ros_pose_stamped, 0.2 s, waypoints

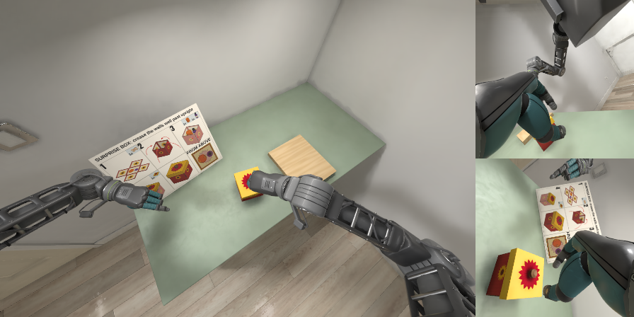R 415 -80 199, 47 -8 -88, 18 98 1, 22, tips 15 21 124, 15 72 125, 6 43 74, -10 40 66. L 325 257 183, -14 -60 -79, 14 77 -62, 20, tips 15 -23 124, 15 -72 126, 6 -43 74, -10 -41 66. Base. Head 0 62. Camera 224 0 734, 47 0 -88, 0 -100 0
right_pose: {position: {x: 0.4150, y: -0.0799, z: 0.1988}, orientation: {x: 0.089, y: 0.965, z: -0.020, w: 0.247}}
right_gripper: {position: 0.0216}
right_thumb: {thumb_x: 0.0150, thumb_y: 0.0211, thumb_z: 0.1241}
right_index: {index_x: 0.0152, index_y: 0.0720, index_z: 0.1251}
right_middle: {middle_x: 0.0065, middle_y: 0.0432, middle_z: 0.0741}
right_ring: {ring_x: -0.0097, ring_y: 0.0402, ring_z: 0.0657}
left_pose: {position: {x: 0.3249, y: 0.2569, z: 0.1826}, orientation: {x: -0.089, y: -0.941, z: 0.325, w: 0.043}}
left_gripper: {position: 0.0195}
left_thumb: {thumb_x: 0.0149, thumb_y: -0.0232, thumb_z: 0.1240}
left_index: {index_x: 0.0151, index_y: -0.0720, index_z: 0.1259}
left_middle: {middle_x: 0.0064, middle_y: -0.0435, middle_z: 0.0742}
left_ring: {ring_x: -0.0098, ring_y: -0.0406, ring_z: 0.0657}
base: {forward: 0.0000, left: 0.0000, turn_left: 0.000}
head: {pan: 0.000, tilt: 1.083}

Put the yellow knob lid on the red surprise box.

right_pose: {position: {x: 0.4083, y: -0.0860, z: 0.2114}, orientation: {x: 0.089, y: 0.965, z: -0.021, w: 0.245}}
right_thumb: {thumb_x: 0.0148, thumb_y: 0.0206, thumb_z: 0.1241}
right_index: {index_x: 0.0148, index_y: 0.0724, index_z: 0.1251}
right_middle: {middle_x: 0.0065, middle_y: 0.0433, middle_z: 0.0744}
right_ring: {ring_x: -0.0097, ring_y: 0.0402, ring_z: 0.0658}
left_pose: {position: {x: 0.3250, y: 0.2571, z: 0.1826}, orientation: {x: -0.089, y: -0.941, z: 0.324, w: 0.043}}
left_gripper: {position: 0.0200}
left_thumb: {thumb_x: 0.0148, thumb_y: -0.0228, thumb_z: 0.1246}
left_index: {index_x: 0.0150, index_y: -0.0716, index_z: 0.1258}
left_ring: {ring_x: -0.0098, ring_y: -0.0406, ring_z: 0.0658}
base: {forward: 0.0001, left: -0.0002, turn_left: 0.000}
head: {pan: 0.003, tilt: 1.082}
